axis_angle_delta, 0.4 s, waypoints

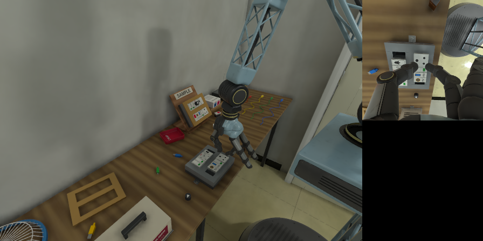R 438 177 904, 0 0 -100, -98 -20 1, 17, tips 0 -23 176, 30 122 159, 0 16 179, -30 122 159. Camera 87 687 1431, 67 -52 -53, -62 -79 -2

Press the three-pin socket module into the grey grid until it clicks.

position: -0.4 0.0 -0.4; gripper: 0.0; thumb: 0.0 0.8 0.0; index: 0.0 0.2 -0.2; middle: 0.0 -0.9 -0.1; ring: 0.0 0.2 -0.2
